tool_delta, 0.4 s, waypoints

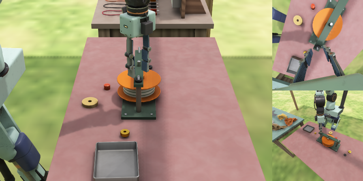R 3 627 1222, 1 100 -1, 74 0 67, 46. Base. Camera 805, 0 50 86, 100 1 0

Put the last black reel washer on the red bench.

R500500525499501500500 B500500500
